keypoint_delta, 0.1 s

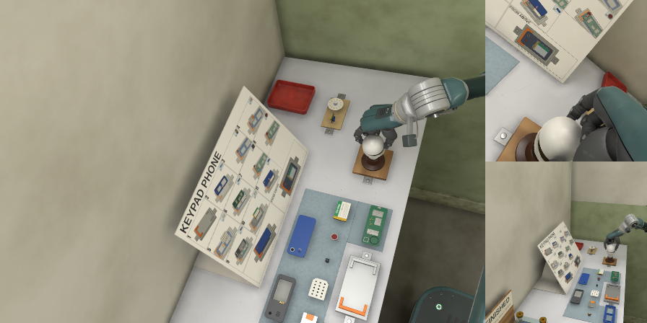R 132 1043 650, -1 100 0, -94 0 35, 28, tips 15 20 124, 15 80 124, 6 45 63, -10 42 56, -22 42 51. Base. Camera 1148, -18 84 51, 98 20 0

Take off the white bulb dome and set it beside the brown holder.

R499490500486499505511499496t501512498i501483498m500500500r499501499l500500500 B500500500
